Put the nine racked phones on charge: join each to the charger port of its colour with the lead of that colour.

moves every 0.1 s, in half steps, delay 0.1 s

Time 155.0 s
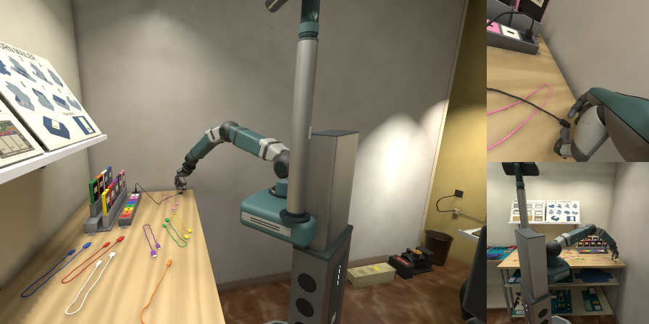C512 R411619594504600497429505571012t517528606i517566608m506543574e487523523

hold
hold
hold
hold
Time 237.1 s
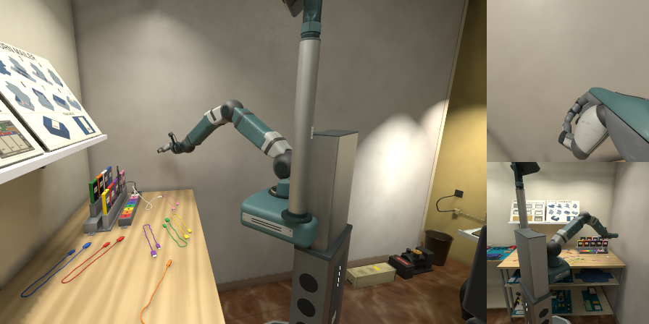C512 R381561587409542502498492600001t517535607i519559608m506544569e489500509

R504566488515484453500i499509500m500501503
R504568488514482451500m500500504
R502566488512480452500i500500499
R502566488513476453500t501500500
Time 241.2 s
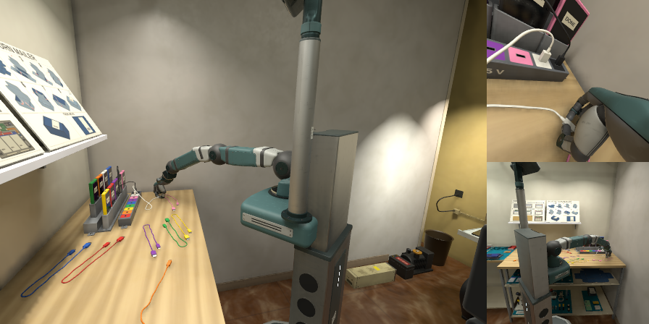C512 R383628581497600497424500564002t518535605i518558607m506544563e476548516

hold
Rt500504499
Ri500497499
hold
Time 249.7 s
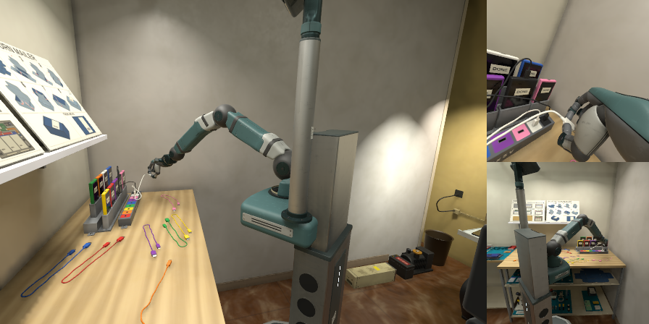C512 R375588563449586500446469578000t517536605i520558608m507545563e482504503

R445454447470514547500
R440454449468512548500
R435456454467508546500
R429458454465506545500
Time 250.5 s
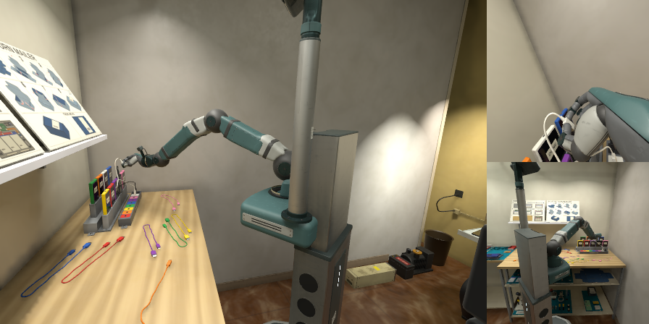C512 R348568542408533479473485595000t517536605i520558608m507545563e473512496

R448492463473496529500
R464518476484496518500
R478536488491498510500
R488540496
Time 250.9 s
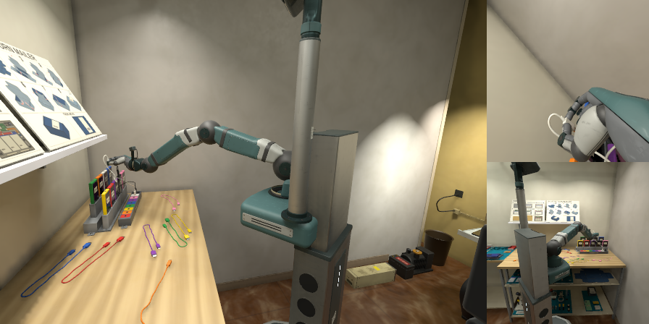C512 R336565534404508472472498596000t517536605i520558608m507545563e467523493

R496528500
hold
hold
hold
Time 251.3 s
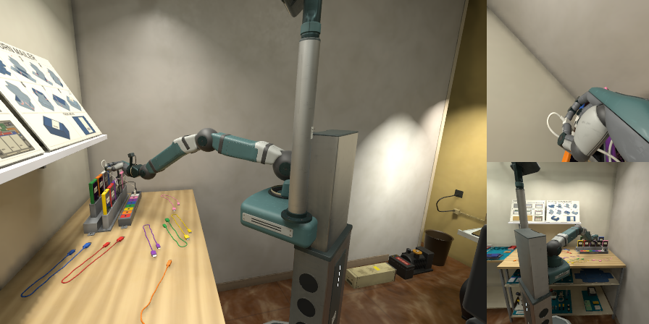C512 R334571533404506471471499596000t517536605i520558608m507545563e466529494

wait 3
R492500508497500499500t502507497i500493496
R483502516496502500500t502506498i500494497
R480504519495502498500t502505498i500495497
R480504519495502498500t501504498
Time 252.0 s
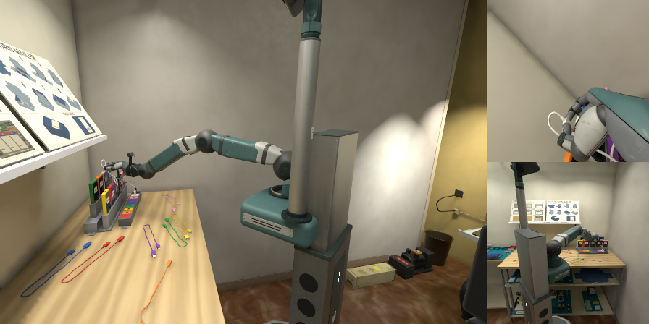C512 R332571535404506472472501596000t517536605i519558608m507545563e465532494

R481502521495502498500t501504498
R483504520496502500500i501495498
R490502513t501504499
hold
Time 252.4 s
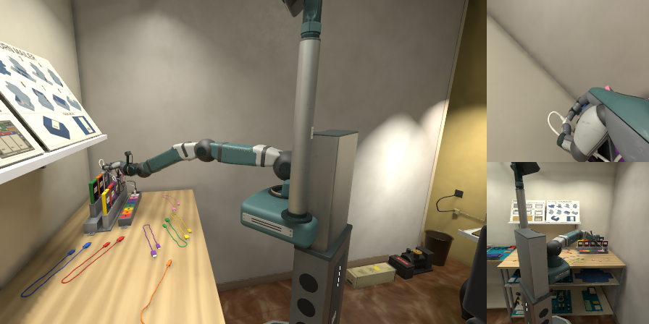C512 R328572539404506473473505596001t518536606i519558608m507545563e464543495

hold
Ri500496498m500500501
hold
hold
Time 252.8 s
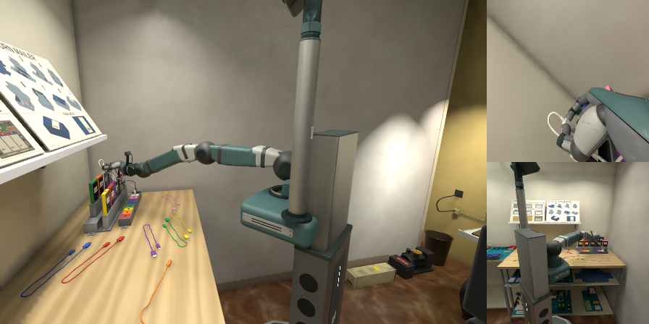C512 R328572540404506473473505596001t518535606i519558608m507545563e464543495

hold
R502500499504500498500
R503502501508500499500
R503502501
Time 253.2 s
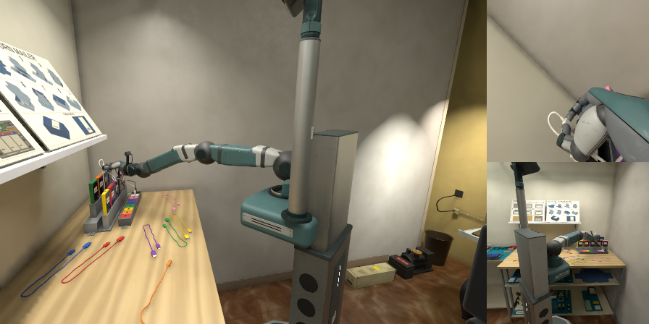C512 R328572540404507473473503596001t518535606i518558608m507545563e464543496

R500504500m500501499
R499504498
R499506498
R500506500
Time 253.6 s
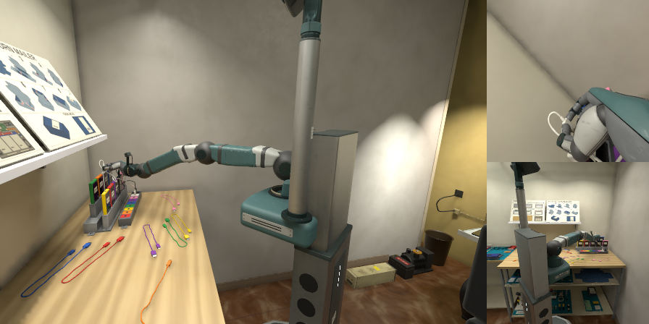C512 R328573540404507473473502596001t518535606i518558608m507545563e464544496

R500506500
hold
hold
hold
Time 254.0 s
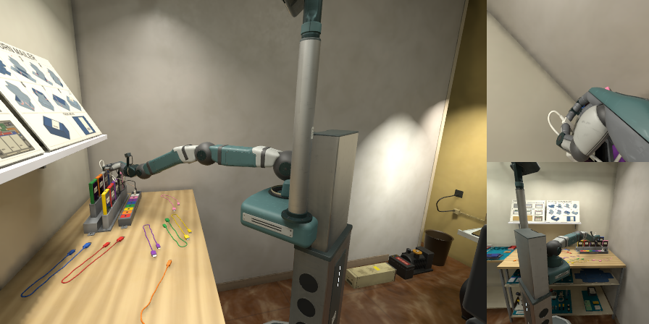C512 R328573540404507473473501596001t518535606i518558608m507545563e464544496

R499508498t500506497i501494497
R499510498t500509495i502491495m500499501
R498512496t500510495i502490495
R498512496500500500500
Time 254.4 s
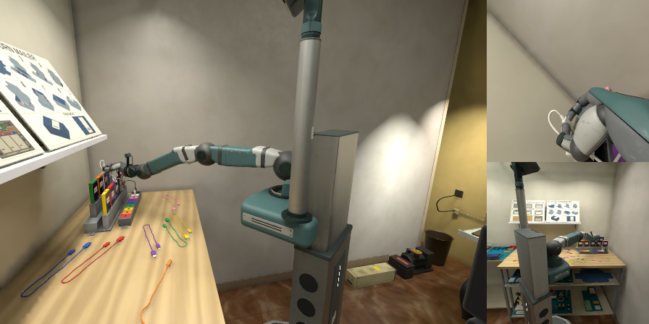C512 R328573540404507473473501596000t519536606i519558608m507545563e464545496

hold
Rm500501499
hold
hold
R498506501
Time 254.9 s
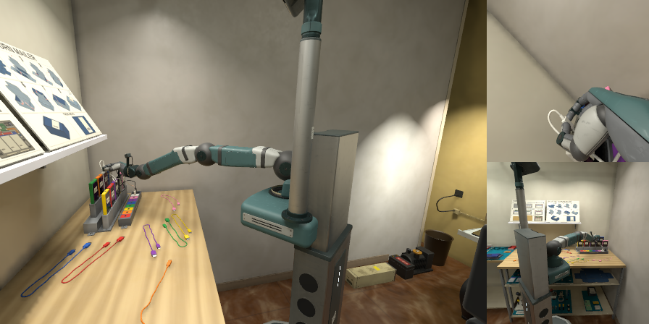C512 R328573539404507473473501596000t519537605i519558608m507545562e464545495

R498502501
R498502501
R498502501
R498504501
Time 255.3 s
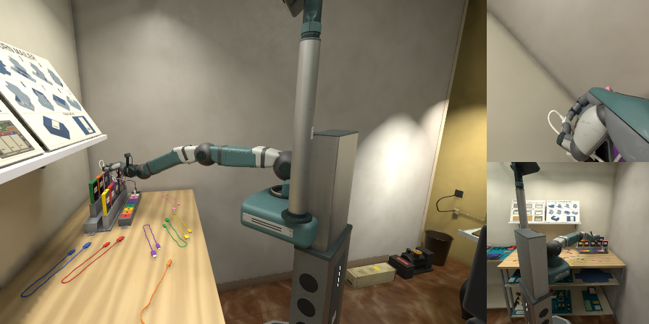C512 R328573539404507473473501596000t518537605i519558608m507545562e464545496

R498508501
R500512500
R500514500
hold
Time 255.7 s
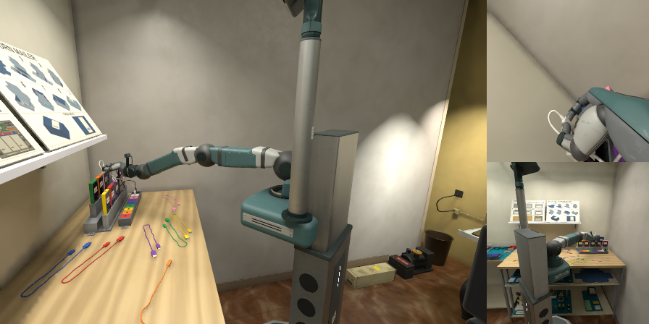C512 R328573539404507473473501596000t519537606i519558608m507545562e464546496

hold
R499512498
hold
hold
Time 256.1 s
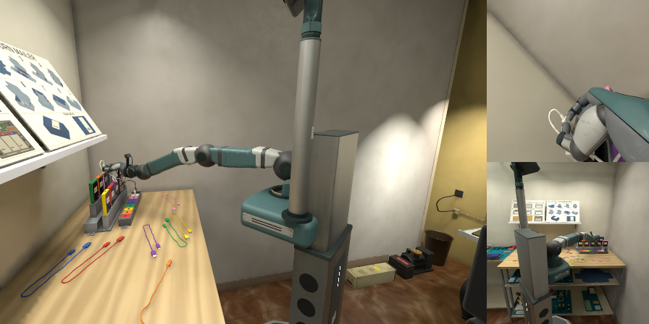C512 R328573540404507473473501596000t519537606i519558608m507545562e464546496

R498512501505500496500t500510495i502489494
R498512501508500492500i502489493
R499512498510500492500
R499512498510498492500t500511495
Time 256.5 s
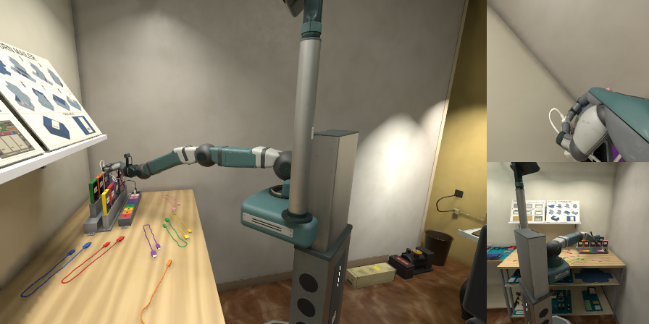C512 R328574540404511473473497596000t519536605i518557608m507545562e464545496

hold
R497514499
R499514498
R502514499499500498500
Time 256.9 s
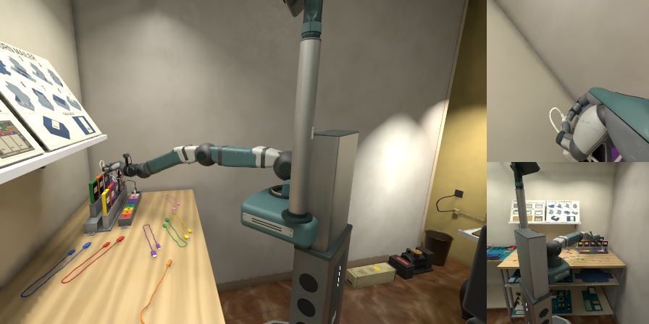C512 R328574540405514473472495596000t520537605i518558608m507545562e464545496

R500514500
R496514502
R496514500
R497514497
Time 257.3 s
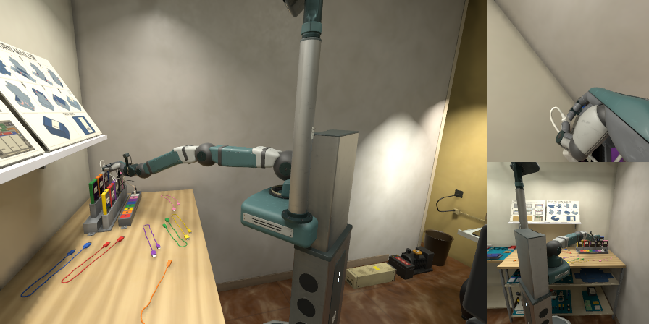C512 R327574540405514473472495596000t520537605i518558608m507545562e464546496

hold
R499514498
hold
hold
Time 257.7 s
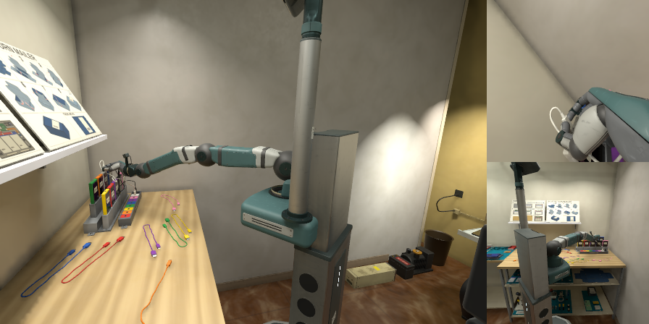C512 R328574540405514473472495596000t520537605i518558608m507545562e464545496

hold
R497510499t499508496i502490495
R497506499t499507497i502491496
Rt498506497i501492496
Ri501493496
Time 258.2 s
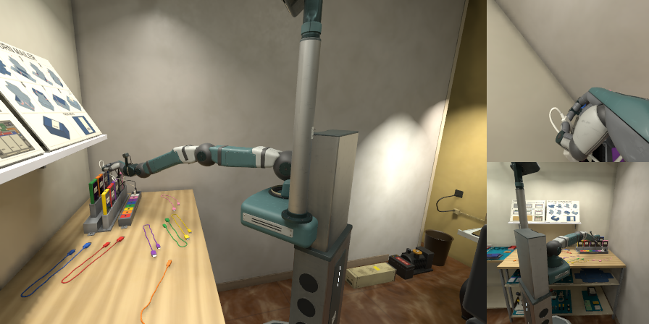C512 R327574539405514473472495596000t520537606i519558608m507545562e464545496

Rt498505498
R501508497i501493497
R500508500i501494497
R498508501t499505498
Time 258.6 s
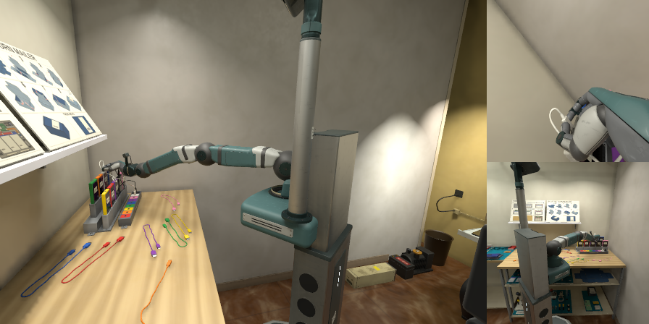C512 R327574539405514473472495596000t519536606i518558608m507545562e464545496

R496508500
hold
hold
hold
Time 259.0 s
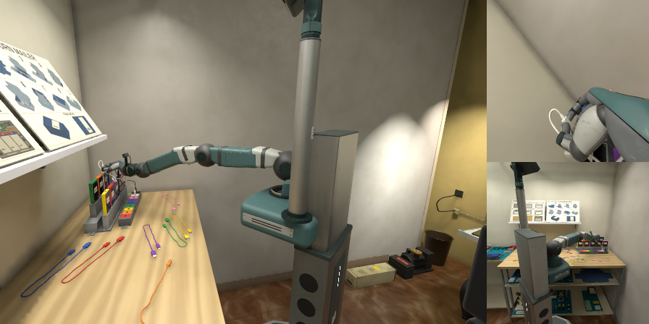C512 R327574539405514473472495596000t519536606i518558608m507545562e464546496

R500508500
hold
hold
R500510500502500499500t500509496i502490495m500499502
R499512498t500515491i503485490
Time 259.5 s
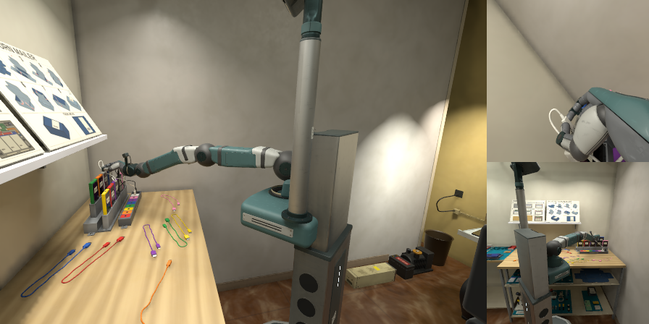C512 R327574539405514473472495596000t519536606i518558608m507545562e464546496

R499514498502500499500t501518489i504482488m500500501
R499516498
R499518498502500499500
R497520499m500500499
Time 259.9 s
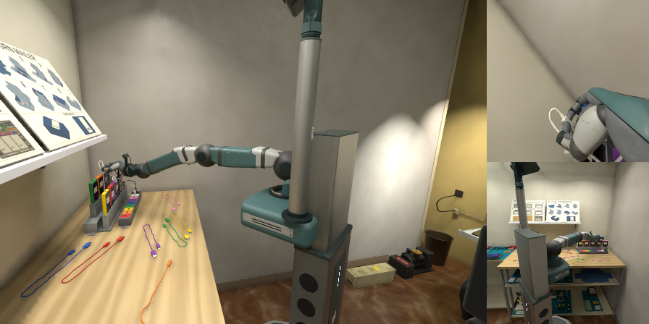C512 R327574539405514473472494596000t520538605i519558608m507545564e464546496

R497522499502500499500
R499522498
R499522498500500500500
hold
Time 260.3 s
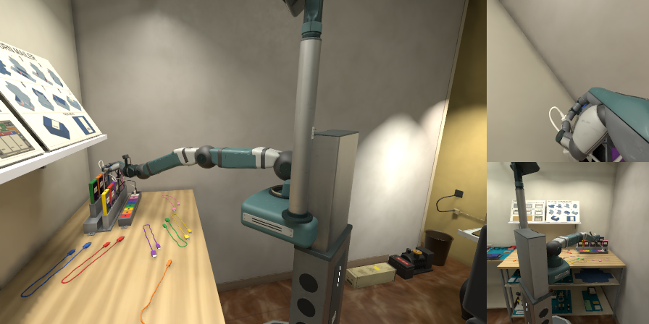C512 R327574539405514473472492596000t521538604i519558608m507545563e464548496

hold
R499508498t499515492i504483489
R502498499t498512494i503485491
R510486502t498511495i503487493
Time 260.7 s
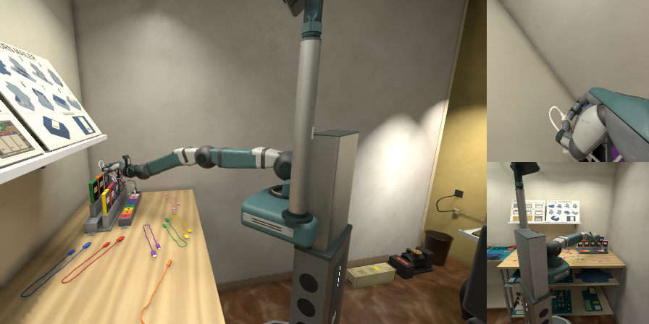C512 R327574539405514473472492596000t521538604i518558608m507545563e464547496

R522478506500502500500t499510495i503488493
R532476508t499509496i502488494
R534482508500502500500t500508496i501489494
R521490504
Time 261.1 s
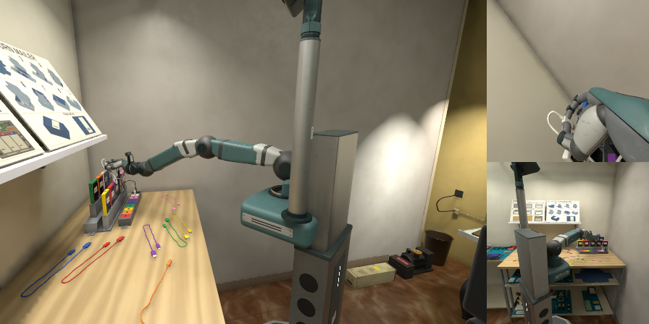C512 R332570541404515475473492596000t517538605i520558609m507545563e466532496

hold
R500500500i502490494
Rt501508496
hold
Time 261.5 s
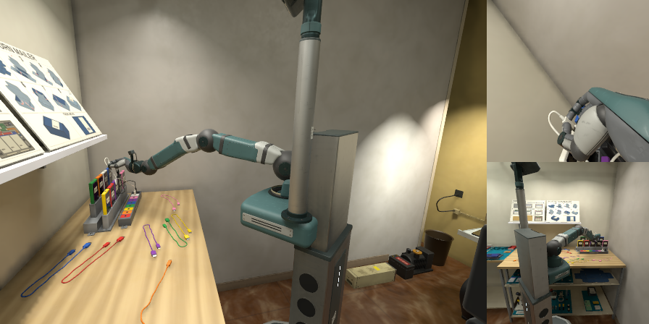C512 R334569541404515475474492596000t518537605i518558609m507545563e466531496

hold
Rt501508497
hold
hold
R527500508500502500500
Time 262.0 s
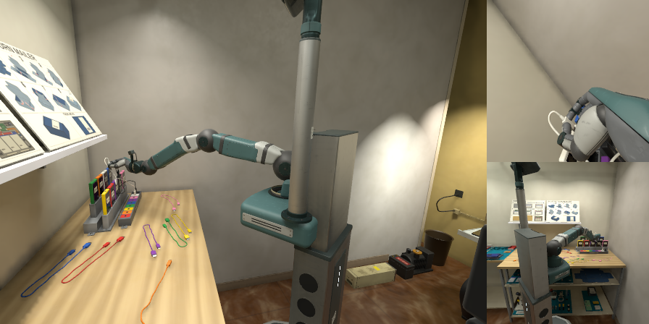C512 R334569541404515475474492596000t518537605i518558609m507545563e466531496

R557498517500506500500
R582494524500508500500
R593496526500508500500
R597498524500508500500
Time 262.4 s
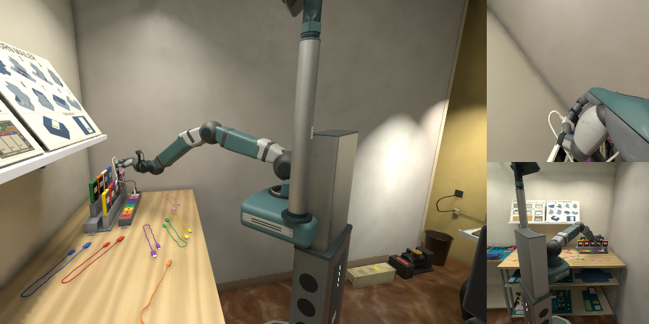C512 R347569545403515479478492597000t518537606i518558609m507545563e472516498

R598498522501508502500
R583498517501508502500
R561498511500506500500
R530500505
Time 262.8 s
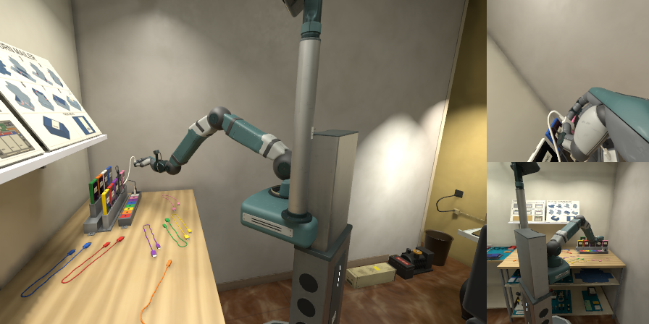C512 R366569550402514485484491598000t518537606i518558609m507545563e479505500

R509500501
hold
R500500500
hold
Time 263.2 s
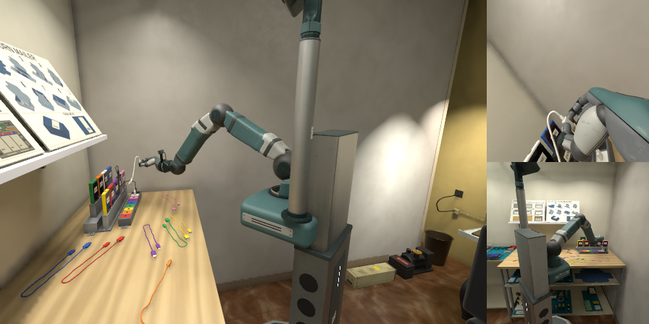C512 R369568550402514486485491598000t518537606i518558609m507545563e479504500

hold
hold
R498500501
R495500504 B497500500
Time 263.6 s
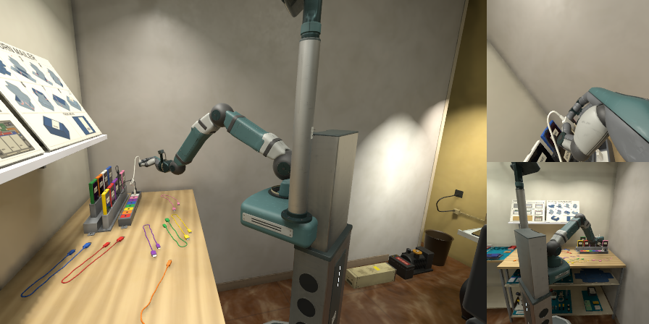C512 R369568550402514486485491598000t518537606i518558609m507545563e479504500

R490500508 B494500500
R487498510 B491500500
R482500514 B488500500
R479500517 B487500500
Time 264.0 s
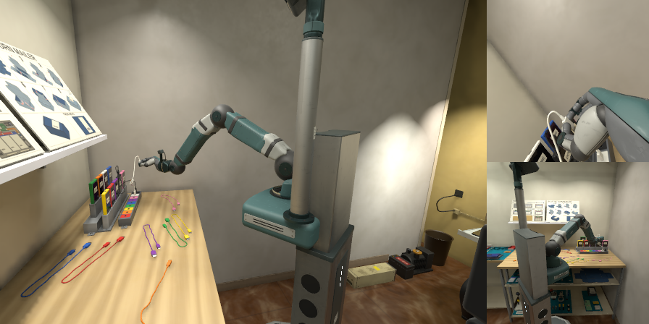C512 R368568550402514486485491598000t518537606i518558609m507545563e480506499

R481498517500500500500 B486500499
R479500517 B486500499
R479500517 B486500500
R483500516500500500500 B488500500
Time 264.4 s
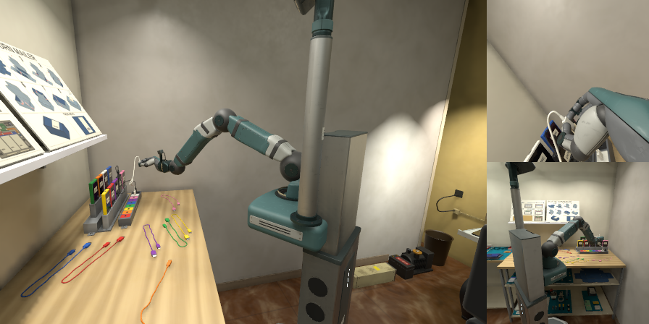C512 R368569550402514486485491599000t518537606i518558609m507545563e484511496

R486500512 B490500500
R489500511 B493500500
R494500507500500500500 B496500500
hold
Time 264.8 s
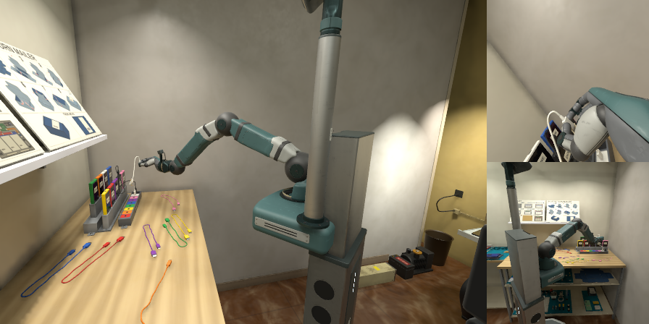C512 R368568550402514487485491599000t518537606i518558609m507545563e486514495

hold
hold
hold
R502500504t501508496i502491495
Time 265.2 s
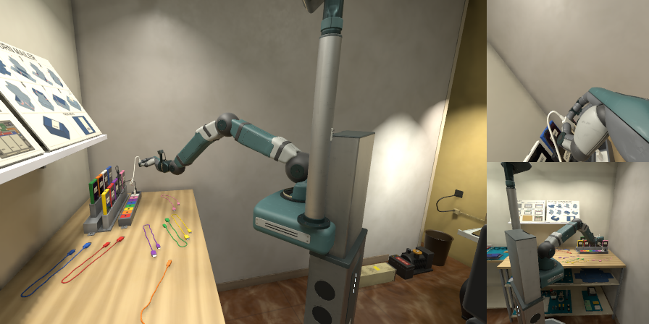C512 R368569550402514487486491599000t518537606i518558609m507545563e486514495

R503500507500502500500 B500500503
R506500510 B500500507
R507500512500502500500 B500500511
R509500518500502500500 B500500515
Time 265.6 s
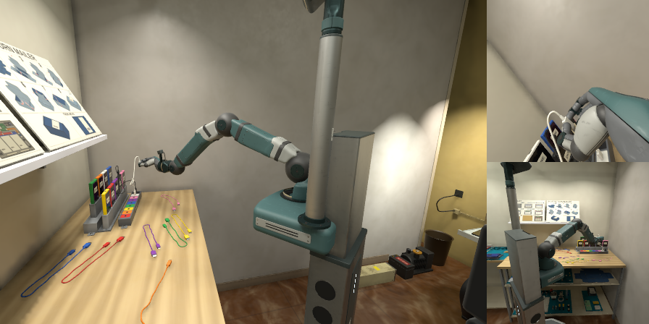C512 R368569549402514486485491599000t518537605i519558609m507545563e486514495

R514500525500504500500 B500500518
R519498531500506500500 B500500520
R521498539500506500500 B500500521
R523500547500508500500 B500500521
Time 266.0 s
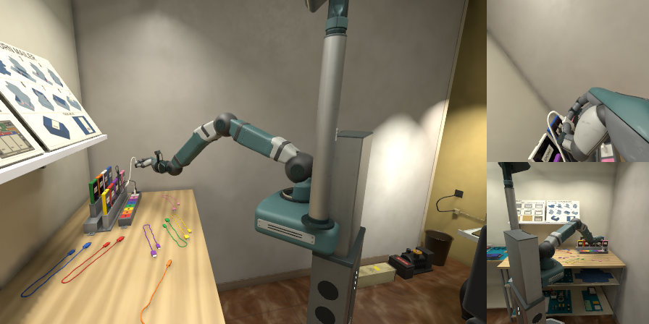C512 R365568544402514484483491598000t518537605i519558609m507545563e484513492

R526500552500508500500 B500500521
R527500552500508500500 B500500520
R528500552500508500500 B500500518
R526500549500508500500 B500500515
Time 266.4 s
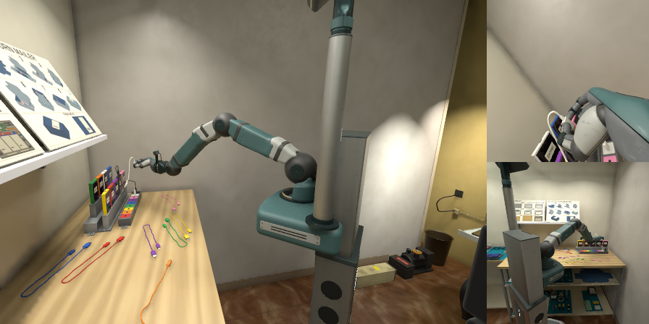C512 R365569543402514484483491598000t518537605i519558609m507545563e484513491

R523500546500508500500 B500500512
R521500540500506500500 B500500509
R516500533500506500500
R515500527500504500500
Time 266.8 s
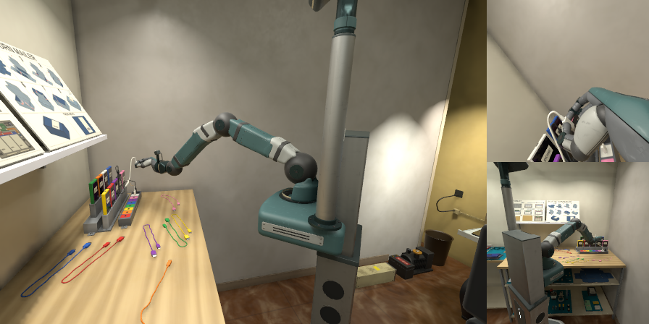C512 R366569546402514486484491598000t518537605i519558609m507545563e484513492

R511500522500504500500
R508500515
R504500509
hold
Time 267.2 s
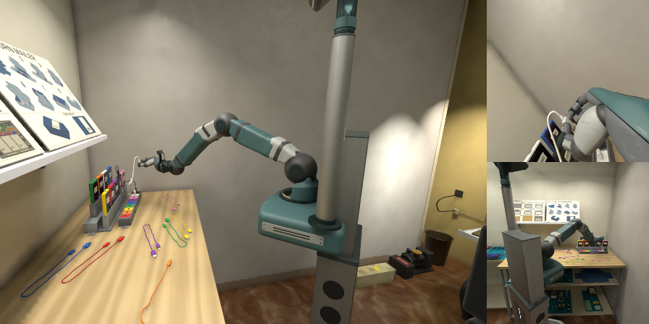C512 R368569550402514488486491599000t518537605i519558609m507545563e485513493

hold
hold
R521504518500504500500
R542510537500508500500
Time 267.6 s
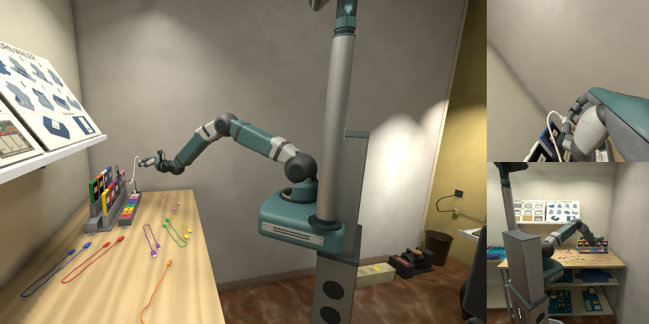C512 R369569550402514488487491599000t518537605i519558609m507545563e485514493

R562512553500510500500
R572514561500512500500
R579516561500514500500
R580518561500514500500
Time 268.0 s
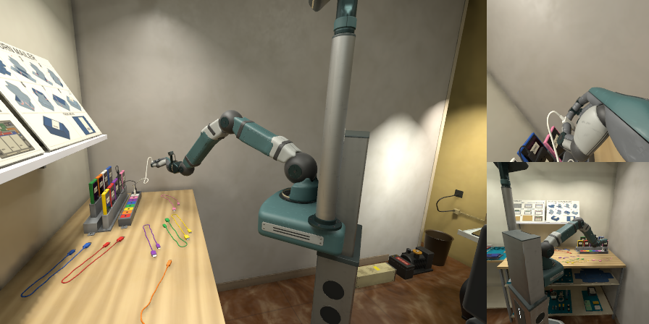C512 R382572562401514497495491600000t518537605i519558609m507545563e489511498

R584518558500514500500
R585518556500514500500
R587518553500514500500
R584518550500514500500
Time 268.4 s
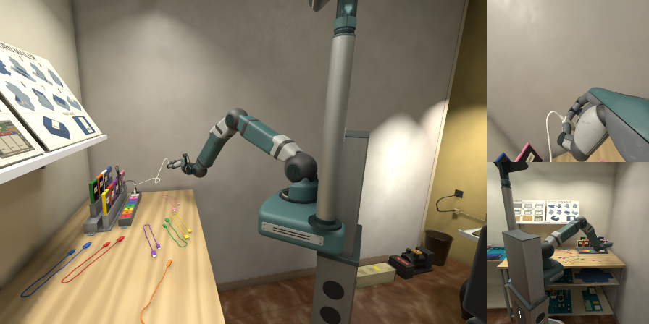C512 R400576575401514507506491599000t518537605i519558609m507545563e495509503

R574514542500512500500
R559512531500510500500
R533506519
hold
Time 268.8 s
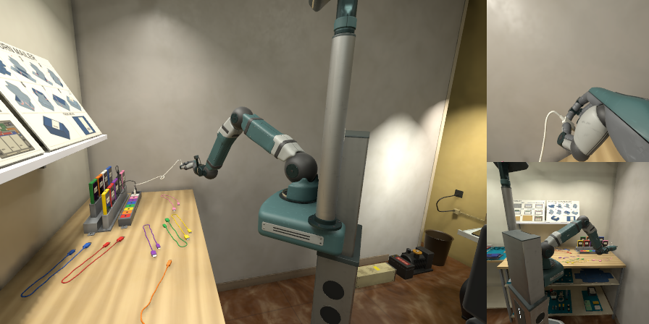C512 R415578583402514515514491599000t518537605i519558609m507545563e500507508

hold
hold
B500500501
B500500509
B500500524
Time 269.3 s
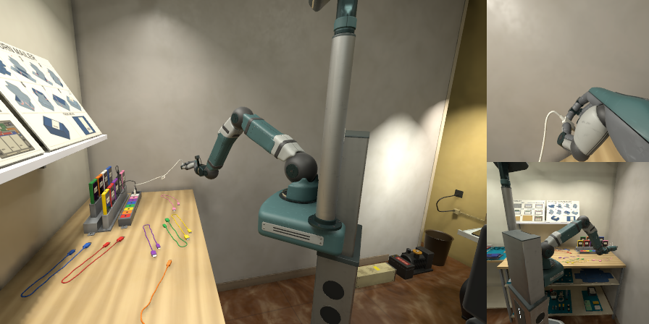C512 R415578583402514515514491599000t518537605i519558609m507545563e500507508

R499500496 B500500540
B500500554
R500500498 B500500564
B500500569
